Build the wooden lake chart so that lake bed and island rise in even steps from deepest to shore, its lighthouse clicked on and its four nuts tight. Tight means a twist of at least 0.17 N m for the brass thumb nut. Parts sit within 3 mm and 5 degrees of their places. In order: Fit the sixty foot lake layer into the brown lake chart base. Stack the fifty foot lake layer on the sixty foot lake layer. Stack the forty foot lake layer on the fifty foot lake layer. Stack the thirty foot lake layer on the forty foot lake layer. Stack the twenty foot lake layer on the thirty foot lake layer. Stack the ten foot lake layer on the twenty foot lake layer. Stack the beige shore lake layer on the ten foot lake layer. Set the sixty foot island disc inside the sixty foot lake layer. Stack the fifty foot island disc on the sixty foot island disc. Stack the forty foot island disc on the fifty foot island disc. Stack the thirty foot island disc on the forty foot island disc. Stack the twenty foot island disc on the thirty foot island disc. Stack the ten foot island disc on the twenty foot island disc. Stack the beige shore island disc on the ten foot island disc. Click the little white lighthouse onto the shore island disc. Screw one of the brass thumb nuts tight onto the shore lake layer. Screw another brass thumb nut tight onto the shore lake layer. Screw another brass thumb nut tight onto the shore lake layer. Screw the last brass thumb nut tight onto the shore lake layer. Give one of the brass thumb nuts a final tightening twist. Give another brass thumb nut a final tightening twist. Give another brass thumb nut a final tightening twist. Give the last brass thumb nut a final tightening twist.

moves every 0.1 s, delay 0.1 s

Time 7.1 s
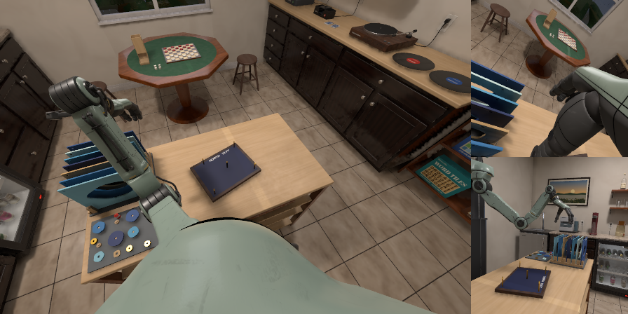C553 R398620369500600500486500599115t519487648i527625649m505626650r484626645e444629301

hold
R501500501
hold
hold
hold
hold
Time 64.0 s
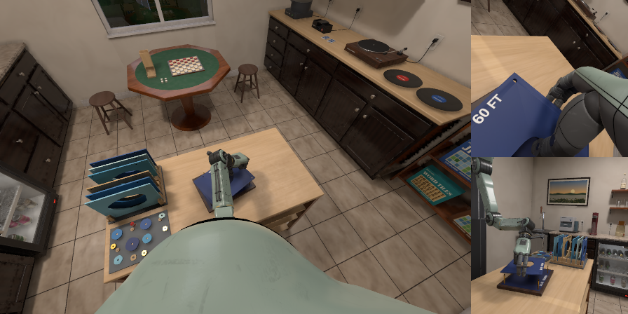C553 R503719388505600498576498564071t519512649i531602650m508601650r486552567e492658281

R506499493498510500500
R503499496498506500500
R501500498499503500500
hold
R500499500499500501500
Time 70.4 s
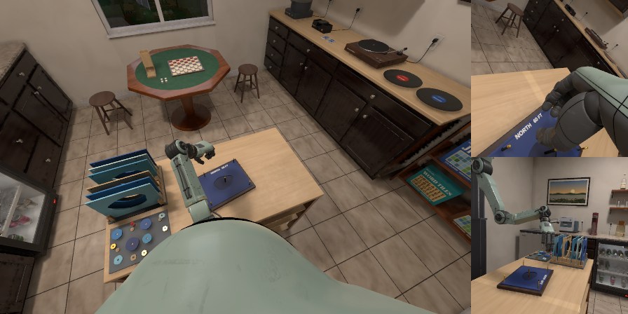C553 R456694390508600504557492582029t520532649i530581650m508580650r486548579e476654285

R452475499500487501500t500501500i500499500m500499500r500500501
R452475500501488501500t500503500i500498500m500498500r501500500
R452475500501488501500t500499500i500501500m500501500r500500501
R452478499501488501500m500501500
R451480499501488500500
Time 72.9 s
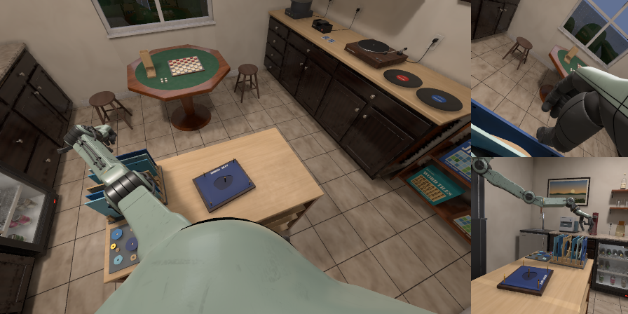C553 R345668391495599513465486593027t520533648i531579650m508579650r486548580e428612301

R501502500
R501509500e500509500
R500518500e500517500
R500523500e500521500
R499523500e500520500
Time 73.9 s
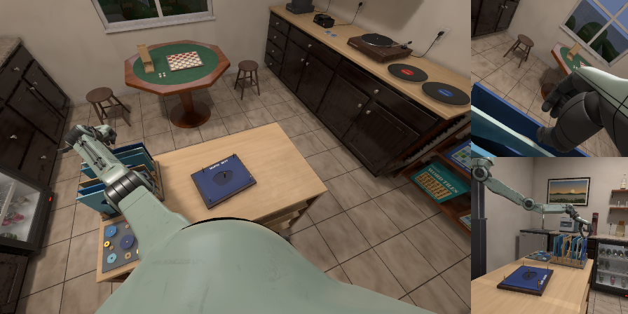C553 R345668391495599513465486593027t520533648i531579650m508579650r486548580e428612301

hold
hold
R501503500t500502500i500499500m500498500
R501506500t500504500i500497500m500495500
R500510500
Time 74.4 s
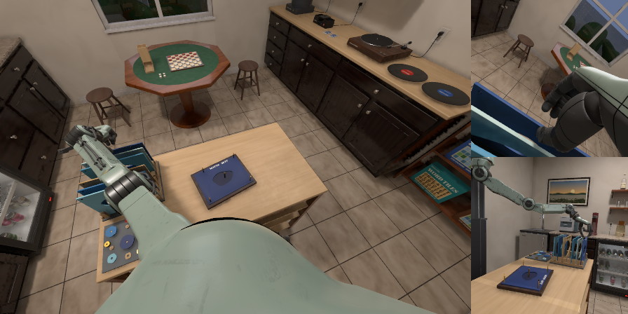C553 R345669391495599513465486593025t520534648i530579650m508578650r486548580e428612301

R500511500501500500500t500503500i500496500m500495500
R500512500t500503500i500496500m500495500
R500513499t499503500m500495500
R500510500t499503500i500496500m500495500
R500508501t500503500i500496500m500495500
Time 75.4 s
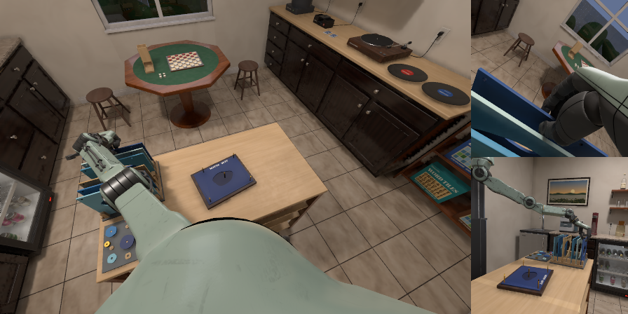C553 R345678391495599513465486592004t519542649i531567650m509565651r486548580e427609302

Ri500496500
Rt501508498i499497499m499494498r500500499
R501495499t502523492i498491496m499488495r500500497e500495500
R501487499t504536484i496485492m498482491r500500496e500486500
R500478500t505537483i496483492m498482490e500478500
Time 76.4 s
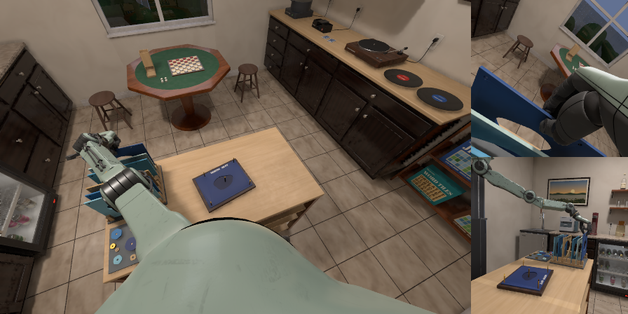C553 R345678391495599513465486592000t520545648i529564649m509563650r486549573e427610302

hold
Rt504536483r500501497
hold
hold
R501493500498500499500r500501498
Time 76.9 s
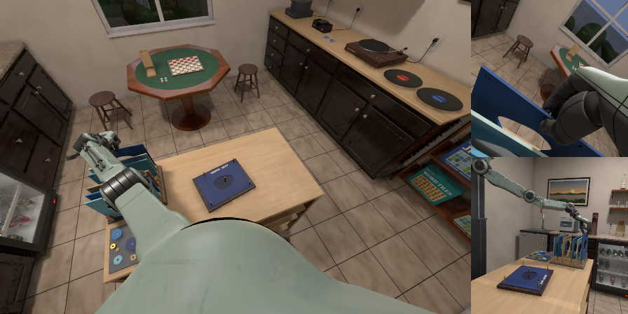C553 R345678391495599513465486593000t520545648i530564649m507563650r486550569e427609302

R502488501497500499500
R509482505496500499500
R519480507495500498500
R528481511496500498500
R535487514497500499500
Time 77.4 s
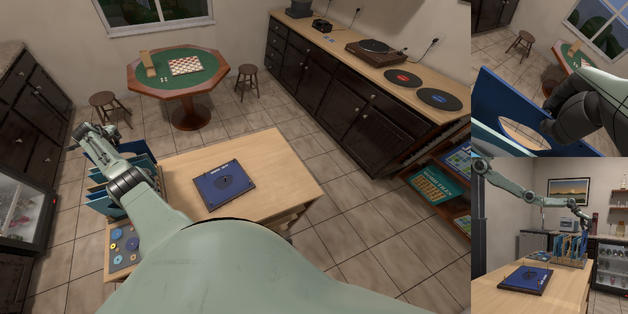C553 R351670393498600507464493593000t520545648i530564649m507563650r486551567e430610304

R542493516
R547497519
R551499520
R552498520
R552499520
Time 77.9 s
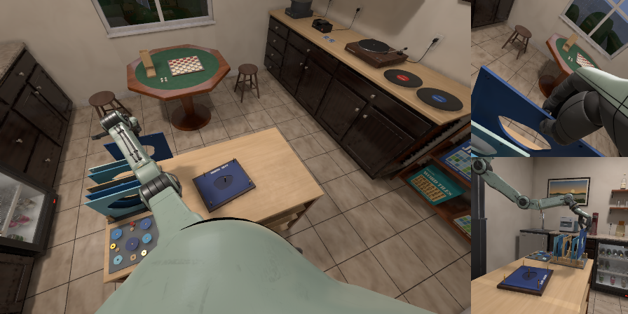C553 R376668402498600505464494593000t520545648i530564649m507563650r486551567e444623306

R551499520
R551499520
R551498520t503535483m499481489
R551498517
R551499514501500500500
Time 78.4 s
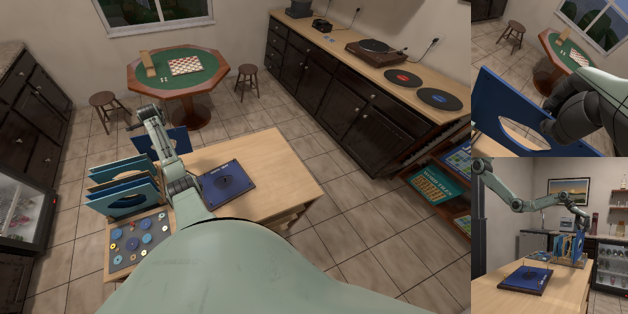C553 R404667413498600505464494593000t519545648i530564649m507563650r486551567e459631310

R548500504504499501500
R545500492507499503500
R542502481509499504500
R539503475511498504500
R536503471511498505500
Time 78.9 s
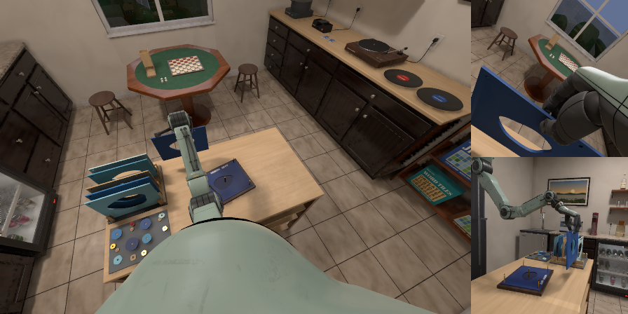C553 R429668411493598517463481591000t519545648i530564649m507563650r486551567e475644301

R536504469511498505500
R537504469512497505500
R539505468513497506500
R541505466513498506500
R541507466513498506500
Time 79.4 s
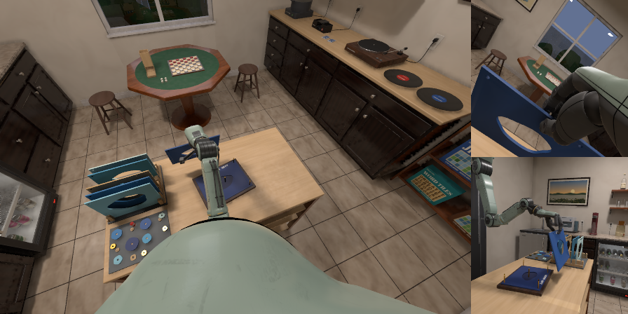C553 R449670394482590539462457582000t519545648i530564649m507563650r486551567e490661274

R539508468512497506500
R536510470511497506500
R532510474510498506500t502535483i497484492m499480488
R530510476509499505500
R529509477509498505500
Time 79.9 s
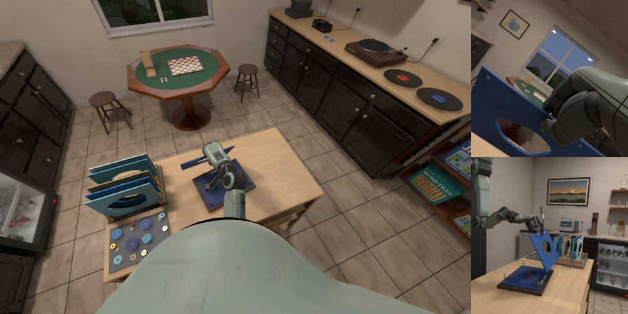C553 R469673378471577556464436568000t519545648i530564649m508563650r486551567e497666245

R528509478509498505500
R528510478509498505500
R529511478509498505500
R530511477509498506500
R529510477509498506500
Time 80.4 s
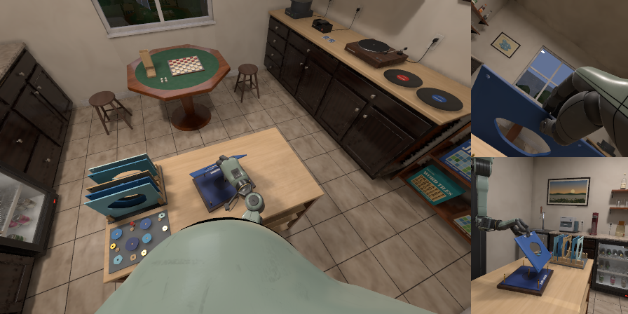C553 R484677366462563568469422555000t519545648i530564649m508563650r486551567e494665232

R522507483507499504500
R513504490504499502500
R505503496501499501500
hold
hold
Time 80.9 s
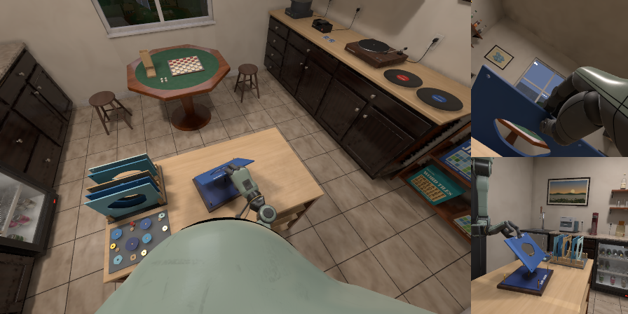C553 R492680359458555572472416547000t519545648i530564649m508563650r486551567e490665230

hold
R499504501
R499509502501500500500
R498518503502500499500
R496525505502500498500
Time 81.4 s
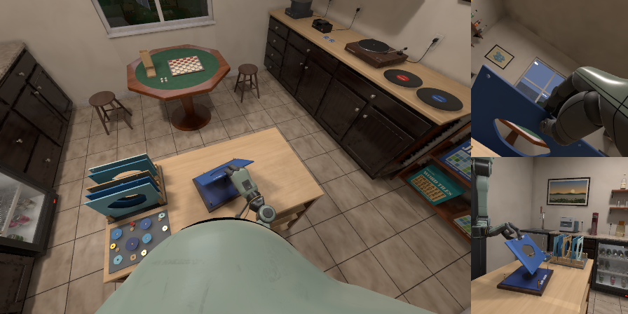C553 R492683360458554573472416546000t519545648i530564649m508563650r486551567e491665231

R496529505501500498500
R496528505501500498500
R498525503t501534484i497484493m498479487
R499522501
R502519496499500500500
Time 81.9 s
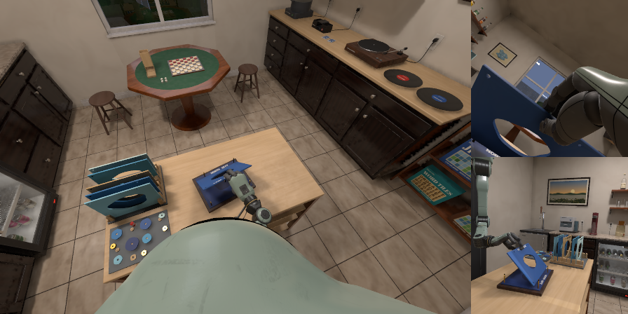C553 R490699362460554574469416545000t519545648i530565649m507563650r486551567e493666235

R505518491498500500500
R508520487497500500500
R508522486497500501500
R507523488497500501500
R507522490497500500500
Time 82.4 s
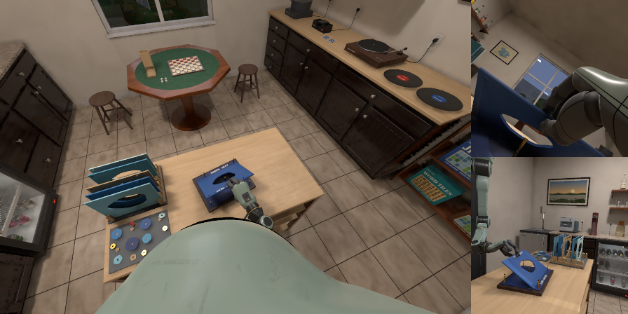C553 R494709357459556572470417548000t519544648i530563649m507563649r486551567e493666236

R505516493497500500500
R502510496t502537482i497487494
R501505498
hold
hold
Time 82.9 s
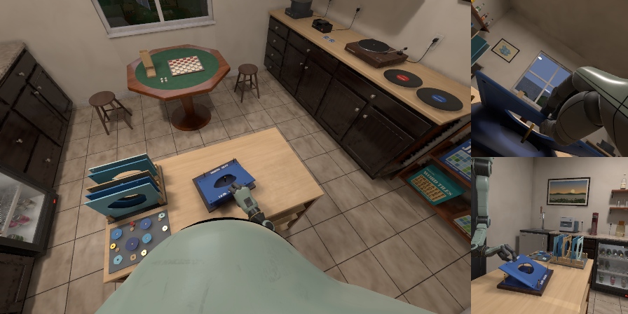C553 R495716354459558571470418550000t519543648i530562648m507562648r486551567e493666237

hold
R500502499t500520493i499494498m500490495
R500504499t500501500i500499500m500499500
R501507499t500499500i500501500m500501500
R501508498
R501508498499500500500t500501499i500502500m500502500
R501507499t500501499i500502500
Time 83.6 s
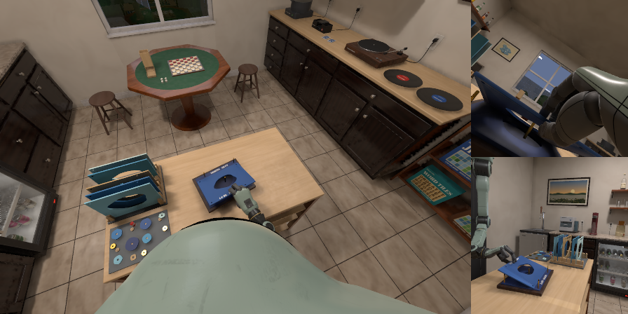C553 R496718353459558570470419550005t519539649i530563649m507563649r486551567e494666238

R501505498t500498499i500506500m499506500r500500501
R502502496t500494499i500510500m500513500r500498506
R504499493t501491500i501513501m501514501r500499506
R506495490t501490500i501513501m501513501r500499506
R506492489t501491500i500513501m501511501r500499506
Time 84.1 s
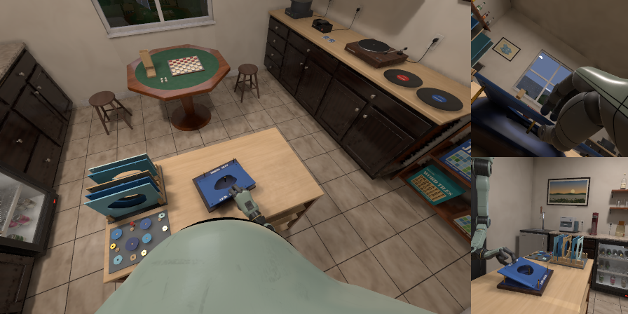C553 R497721351459559570470419551021t519534648i530574649m507575649r486550572e494666238

R506490490t500490500i500512500m500511500r500499506
R504487494t500490500i500512500m500512500
R501484497t500489500i500511500m500511500
R499483500500499499500t500489500i500511500m500511500
R498482503499497498500t500488500i500511500m500511500
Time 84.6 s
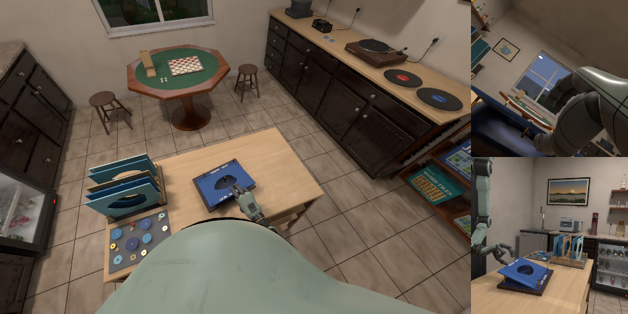C553 R499714347459559570470419551055t519519648i531593650m508593650r486549579e490665234

R497482505498493497500i500509500m500509500
R496482505497490495500
R496486505497490494500
R497491503497492495500
R499496501498495497500
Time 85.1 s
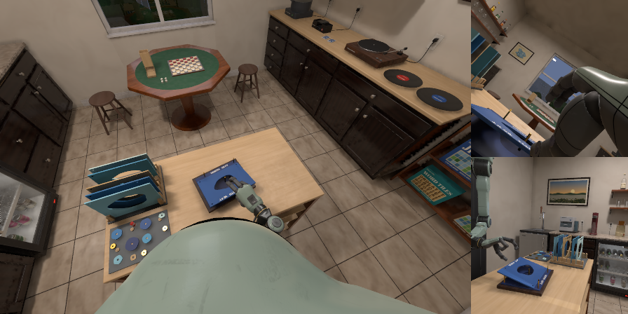C553 R497705348456565562457424549079t519507648i531605650m508605650r486549579e491666235

R500498500
hold
hold
R498499502499497499500
R495498503498493497500
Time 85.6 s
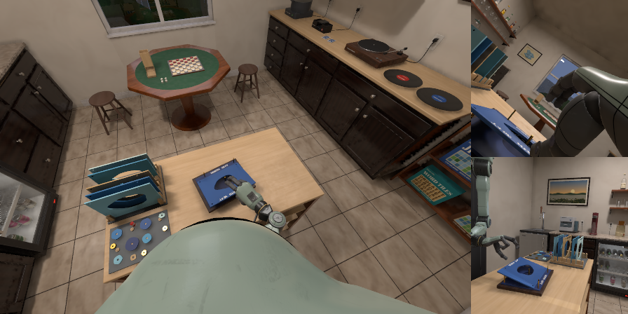C553 R497704349455567558453426549079t519507648i531605650m508605650r486549579e492666237

R491497505496488493500
R486497507495484490500
R484498509494481489500
R482499509493480488500
R481501509493479488500
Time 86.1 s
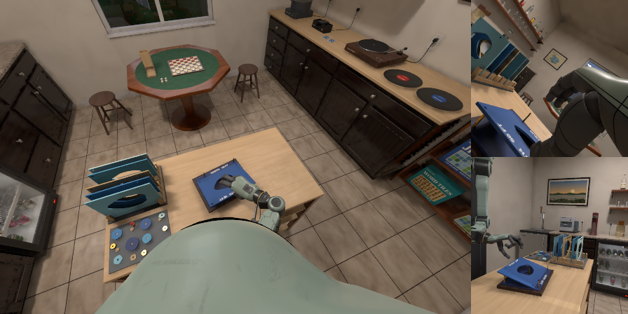C553 R491704351453578541433438540079t519507648i531605650m508605650r486549579e499666246

R481503508493479488500
R481505507493479488500
R481506507493480488500
R480508506493480488500
R480509506493480488500
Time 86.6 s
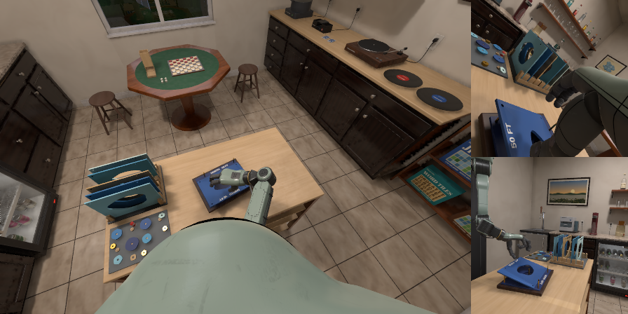C553 R481706354463592513409461515079t519507648i531605650m508605650r486549579e504663266

R480509506493480488500
R480509506493480488500
R480511506493480489500
R481512505494481489500
R483512504495483490500
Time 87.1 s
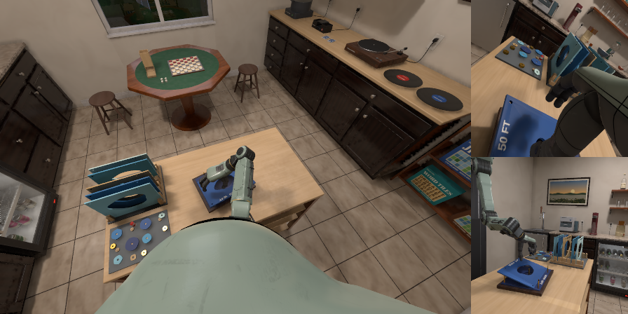C553 R470713356487598487404484478079t519507648i531605650m508605650r486549579e499653292

R485512503495485491500
R487511502496486492500
R489509502497488493500
R493506502497492495500
R496503501498495497500
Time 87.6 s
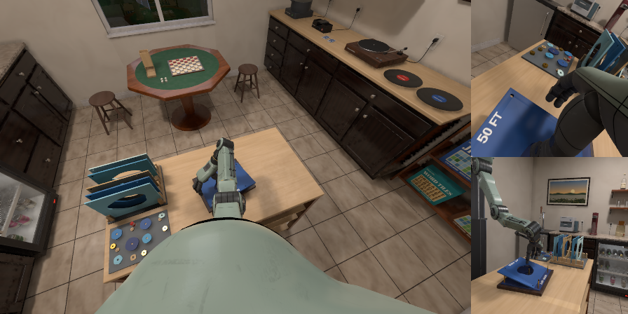C553 R464719357506597478411495455079t519507648i531605650m508605650r486549579e492644305

R498501500
hold
R500500500
hold
hold
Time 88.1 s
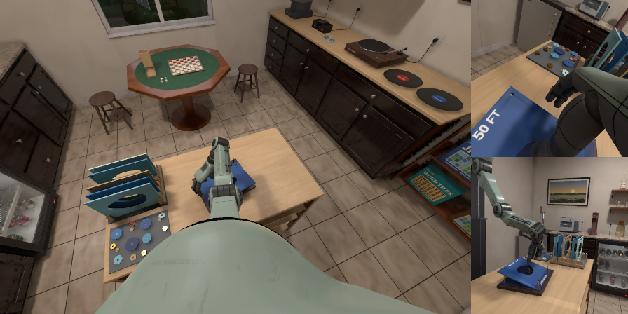C553 R463720358510597477413497451079t519507648i531605650m508605650r486549579e490642309

R499502501
R498505501
R497508502
R498510502
R499510500
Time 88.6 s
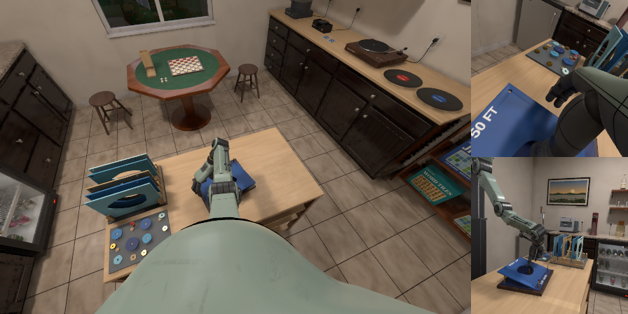C553 R462723358510597477413497451079t519507648i531605650m508605650r486549579e490640311

R500509499
R501507498
R501505498
hold
hold
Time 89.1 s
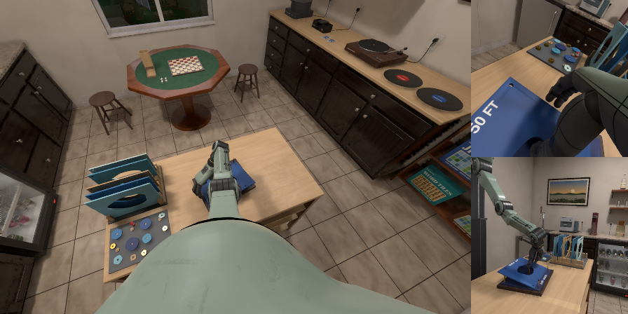C553 R462727358510597477413497451079t519507648i531605650m508605650r486549579e489638313

hold
R500500499500499500500t500506500i500496500m500497500
R500500498t500507500i500494500m500495500
Rt500502500i500494500
Ri500495500m500495500
R500500500i500499500m500495500
Ri500501500m500495500
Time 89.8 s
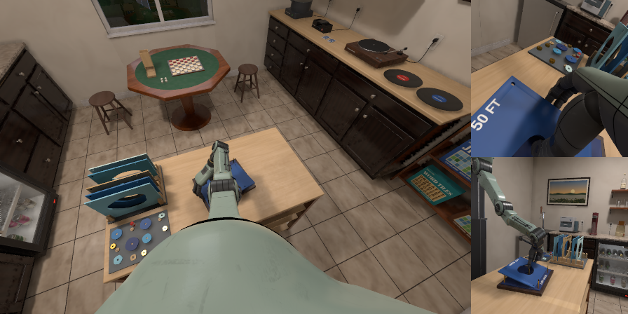C553 R462727357510597477413497451071t519509648i531599650m508600650r486549579e489638312

Rt501510500i500496500m500498499
Rt502526498i499488499m500491498r500500497
Rt503540493i499481498m500484496
R500500500t505541492i498480498m500481496r500500496
Rt506541491i498477497m499478495r500500497
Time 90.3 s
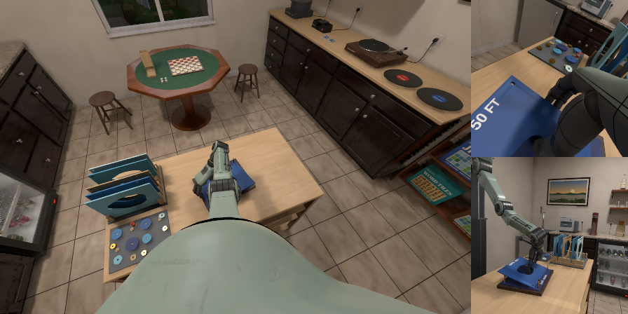C553 R462727357510597477413497450064t517515648i531598650m508598649r486549577e489638312

Ri498476496r500500497
Rr500500497
R500500500500500500500t506542490i498478496r500501497
hold
R500499500r500501497
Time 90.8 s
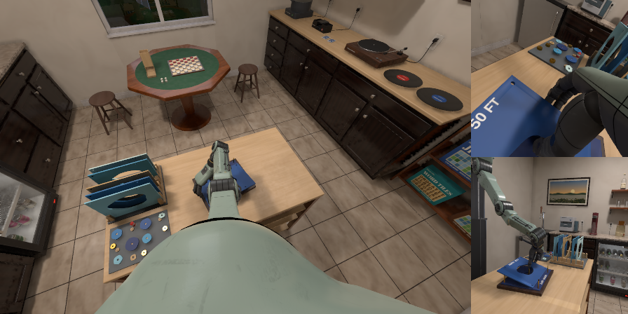C553 R462727357510597477413497450063t518514649i531597650m508596649r486549572e489638312

R500497500501500500500
R500495500503500500500r500501497
R500493499505500501500
R501491499507500503500
R501491499509500505500
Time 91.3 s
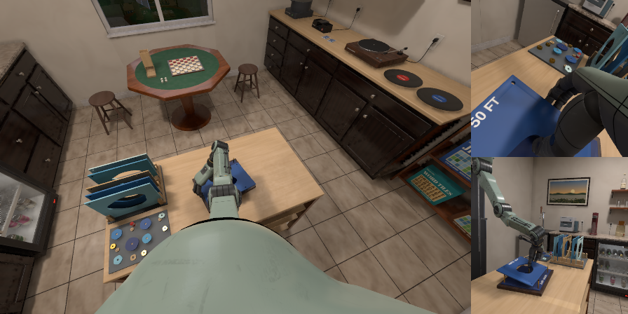C553 R462725357509598481414498450063t519514649i530597650m508596649r486551568e490643307

R501490499510499506500
R502490499510499505500
R502490499508500504500
R501491499506500503500
R500493500504499502500
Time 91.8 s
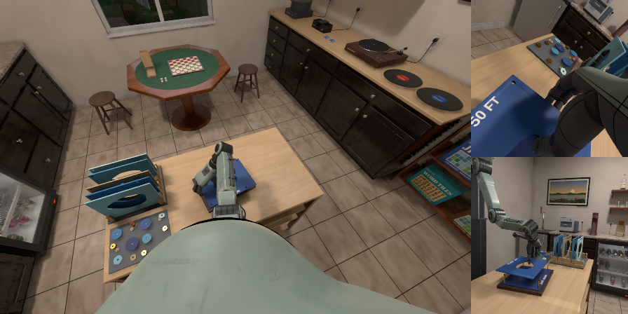C553 R462720358499600498414499449063t520514649i530597650m508596649r486551568e493652294

R500495501
hold
R500499500
hold
hold
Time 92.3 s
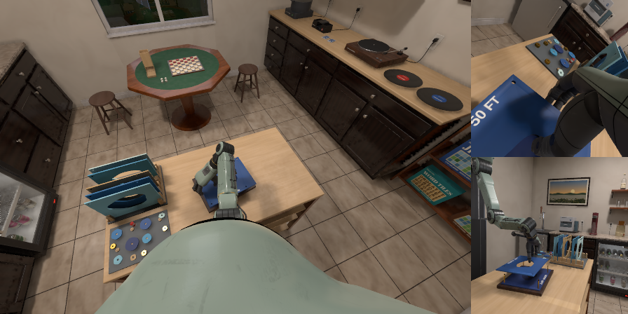C553 R462718358497600501415498448063t520514649i530597650m508596649r486551568e494653292

R499499503500503499500
R497499507500507498500
R494499512501512498500t502542490m500481496r500501499
R493499517501518499500
R493499522500524500500
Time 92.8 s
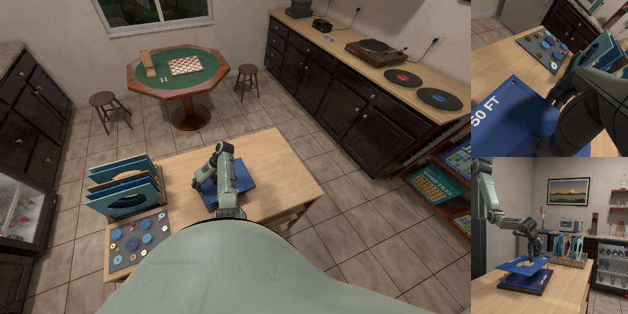C553 R461718362499600502408500461063t519514649i530597650m508596650r486552567e493653292

R494499525500527500500
R497499526501529499500
R500499526501530499500
R503499526501530500500
R506499526502529500500
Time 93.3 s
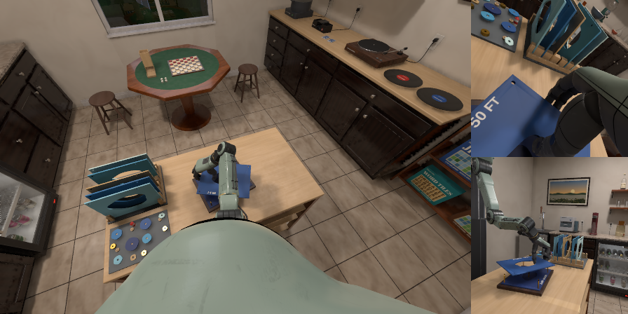C553 R459717376500600501401500513063t519514649i530597650m508596650r486552567e494654291

R509499525502529500500
R512499524501529499500
R514500522501530499500
R516499521501530499500
R519499518501529499500
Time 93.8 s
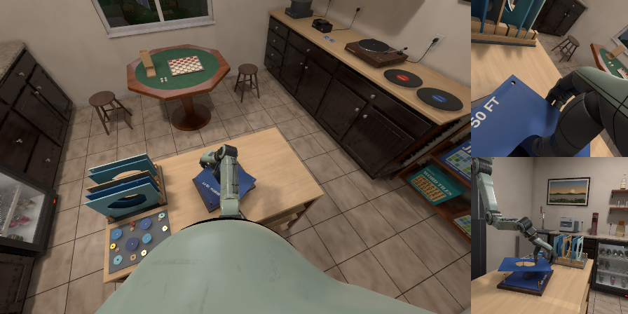C553 R465718389501600501423500564063t519514649i530597650m508596650r486552567e495656287

R521499516501529499500
R523499514501529499500
R524499512501530499500
R525499509500530499500
R525500506500529499500
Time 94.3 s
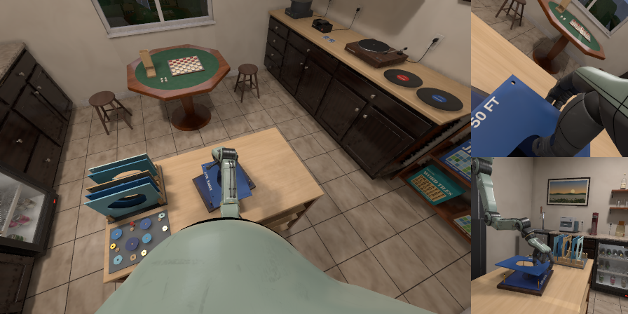C553 R477717397501600502469499595063t519514649i530597650m508596650r486552567e495658283

R526500503500529499500
R527499500500529499500
R527499497500530499500
R527500494500530499500
R526500491500530499500
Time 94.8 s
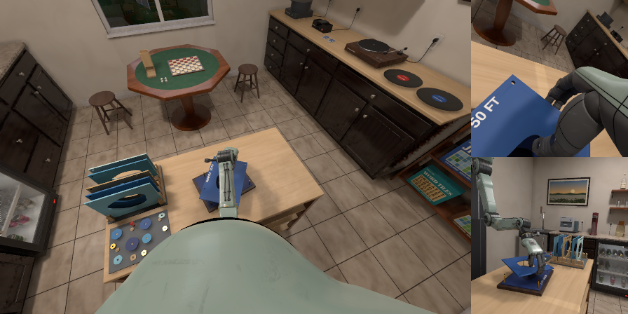C553 R491718397501600501524499597063t519514649i530597650m508596650r486552567e494659280

R524500488499529499500
R522500485499529499500
R521500484499529499500
R518500485499526499500
R514499487499521500500
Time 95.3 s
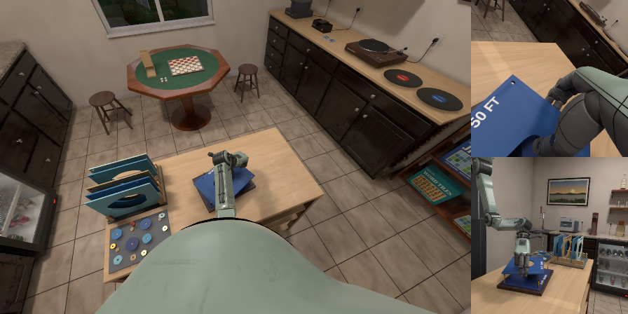C553 R504718390502600501571498571063t519514649i530597650m508596650r486552567e493659279

R509499490499515500500
R505499493499509500500
R503499496499504500500
hold
hold
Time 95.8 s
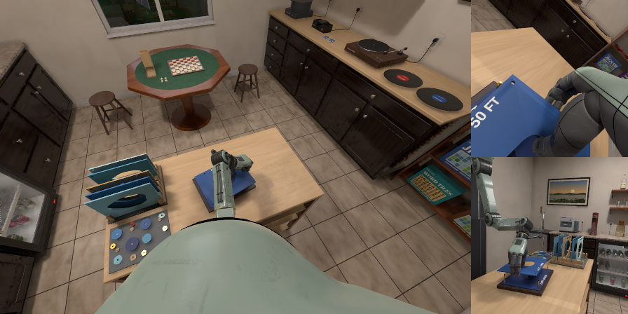C553 R507718386502600500583498555063t519514649i530597650m508596650r486552567e493659280

hold
R498500502
R497501504499501500500
R496502506
R495503508499501500500
R495503509499501500500
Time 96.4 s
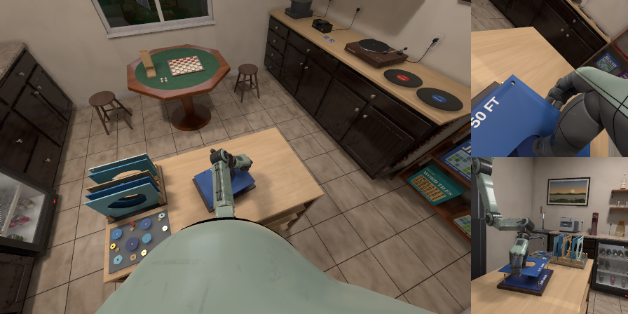C553 R506719387503600499584498555063t519514649i530597650m508596650r486552567e492658282

R496504507499501500500
R497504504
R499505501
R500505500
R500505500
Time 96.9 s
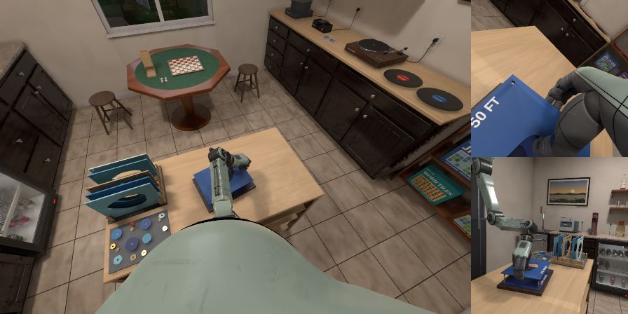C553 R504722390503600498585498553063t519514649i530597650m508596650r486552567e491656286

R500504500
R500503500
hold
hold
hold
